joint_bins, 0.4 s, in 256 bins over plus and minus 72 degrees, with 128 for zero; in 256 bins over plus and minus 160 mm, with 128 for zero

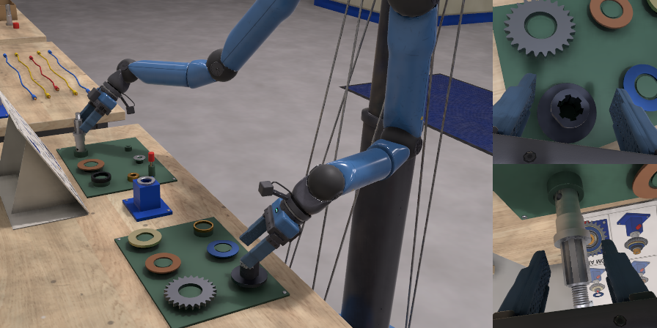R joints 48 30 57 37 -59 -58, 591 -614 103, 71 -1 -71, 2 100 1, 55. L joints 19 -13 109 33 -67 128, 477 236 85, 62 -32 -72, -46 -89 0, 78. Torso joints 801. Base. Camera 1062 1208 782, -46 -79 -40, -87 49 3

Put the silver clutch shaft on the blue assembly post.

127 131 124 128 130 128 149 128 128 128 128 128 128 212 128 128 128 128
